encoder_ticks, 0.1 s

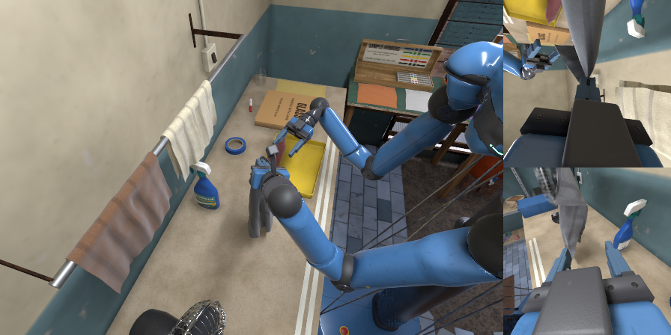R joints 25 11 116 72 -99 -60, 529 -197 1144, 46 82 -34, 88 -46 11, 66. L joints -4 28 121 50 -97 140, 571 8 1259, 43 -79 -43, 90 37 22, 4. Torso joints 742. Base. Camera 456 525 1845, 18 -64 -75, -97 -25 -1
2337,2176,3367,2865,926,1364,66,1998,2364,3429,2615,946,3641,4,742,0,0,2048

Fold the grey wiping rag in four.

2324,2134,3420,2845,998,1413,62,1984,2362,3434,2571,964,3663,6,742,0,0,2048
